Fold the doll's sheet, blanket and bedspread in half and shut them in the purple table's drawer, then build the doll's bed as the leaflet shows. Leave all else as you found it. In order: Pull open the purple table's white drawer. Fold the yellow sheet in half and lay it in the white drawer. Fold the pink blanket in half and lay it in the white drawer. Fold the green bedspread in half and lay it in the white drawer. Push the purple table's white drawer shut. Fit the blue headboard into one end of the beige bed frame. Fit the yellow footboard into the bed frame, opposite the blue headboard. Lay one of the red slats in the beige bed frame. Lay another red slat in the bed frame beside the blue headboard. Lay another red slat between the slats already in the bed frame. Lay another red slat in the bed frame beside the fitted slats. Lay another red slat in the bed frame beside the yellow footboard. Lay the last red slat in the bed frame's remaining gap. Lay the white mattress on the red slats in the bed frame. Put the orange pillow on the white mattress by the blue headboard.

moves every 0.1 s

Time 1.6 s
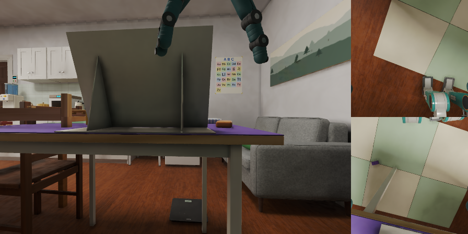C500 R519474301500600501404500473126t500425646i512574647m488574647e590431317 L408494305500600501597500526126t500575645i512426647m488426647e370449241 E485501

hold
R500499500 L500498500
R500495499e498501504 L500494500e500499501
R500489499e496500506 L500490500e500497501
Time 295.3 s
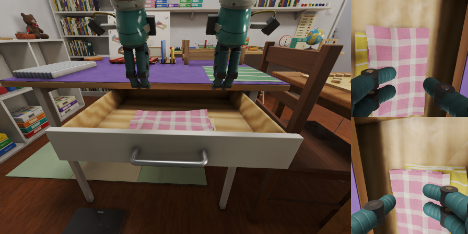C528 R531520344501594535497535406031t500475645i512524646m488524646e600455300 L485521345501594534503466594031t500525646i512476647m488476647e423428303 E503529

R508500501501501500500 L508501501501500500500
R512500501502502500500 L511501501502500500500
R516500502503502500500 L516500502503500500500
R519500502504502500500 L519500503504500500500
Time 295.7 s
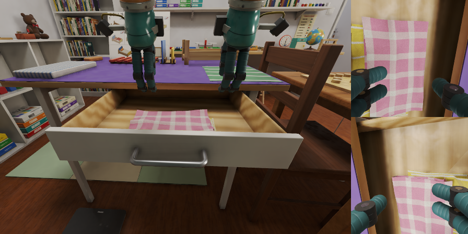C528 R535520344502593537495537407051t500465645i512533647m488534646e603455298 L489521346501593537503463593051t500535646i512466647m488466647e427429305 E503529

R521500503504502499500 L521500503504500500500
R522501503504502499500 L522501503505500500500e522499504
R522500504504502500500 L522501504505500499500
R522500504504502500500 L523500505505500499500
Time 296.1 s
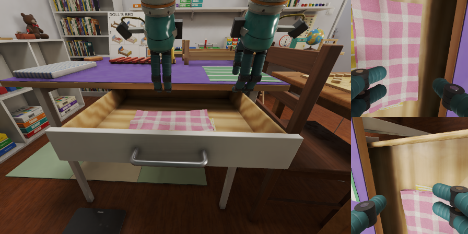C528 R545520346503590543492543410052t500465645i512534647m488534646e610455293 L499521348502590543503457590052t500535646i512466647m488466647e436429306 E503529

R521500504505502499500e514496489 L522501504505500500500
R521501504505502499500 L522501504505500500500
R521500504505502499500 L522501504505500500500
R521501505505503499500 L521501505505500500500
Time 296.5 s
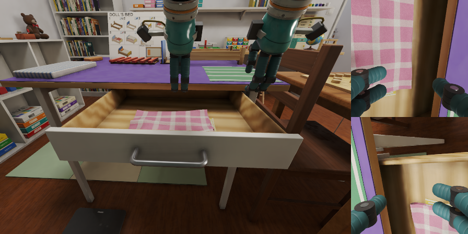C528 R554520348506587549490549414052t500465645i512534647m488534646e616454288 L508522350502587549503451587052t500535646i512466647m488466647e445431308 E503529

R521501505505503499500 L521502505505500500500
R521500505505502500500 L522502506505500500500e523504500
R520500505505502500500 L522502505505500499500e524503499
R521500505505502499500 L522501505506500499500e520504499
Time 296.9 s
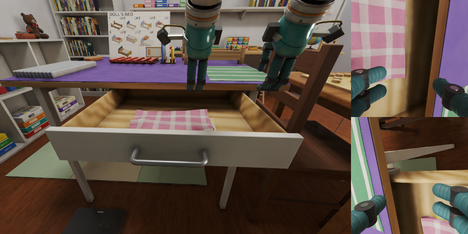C528 R563520350508583555487556418052t500465645i512534647m488534646e621454284 L518522352502583555502445583052t500535646i512466647m488466647e454433308 E503529

R521501505505502499500 L522501505506501500500
R521503505505502499500 L523503506506500500500
R522504505506502499500 L524503506506500500500
R522504506506503498500 L524503506506500500500
